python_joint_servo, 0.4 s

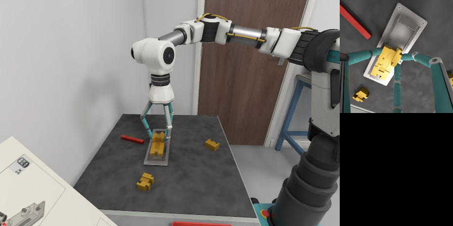R joints 109 25 -110 80 -76 79 56, 596 -45 45, 0 0 -100, -100 8 0, 35, tips 0 -41 200, 12 9 200, -12 9 200. Torso joints 289. Base. Camera 565 473 408, 1 -89 -46, -100 0 -2
arm.servo_j([1.894, 0.435, -1.918, 1.395, -1.318, 1.373, 0.976])
arm.gripper.move(0.035)
arm.move_thumb(0.000, -0.041, 0.200)
arm.move_index(0.012, 0.009, 0.200)
arm.move_middle(-0.012, 0.009, 0.200)
torso.move(0.289)
base.move(0.000, 0.000, 0.000)

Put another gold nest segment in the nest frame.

arm.servo_j([1.887, 0.434, -1.920, 1.395, -1.323, 1.366, 0.978])
arm.gripper.move(0.020)
arm.move_thumb(0.000, -0.014, 0.194)
arm.move_index(0.009, -0.009, 0.195)
arm.move_middle(-0.008, -0.009, 0.195)
